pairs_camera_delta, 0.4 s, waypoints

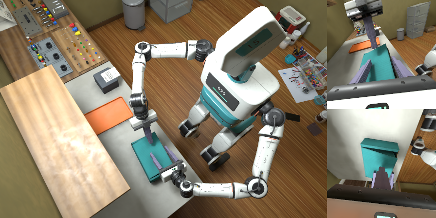R -68 165 1253, 20 79 57, 88 -41 26, 0. L -22 227 1261, -49 -52 70, 87 -35 35, 76. Base. Camera 2120, 4 -46 -89

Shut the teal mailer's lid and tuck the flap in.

R: position x=+8 y=+3 z=+18 rotation rx=+0.2 ry=+0.3 rz=-0.3 grip=+1 | L: position x=+2 y=+0 z=+0 rotation rx=+0.0 ry=+0.3 rz=-0.1 grip=-1 | base forward=+0 left=+0 turn_left=+0.0
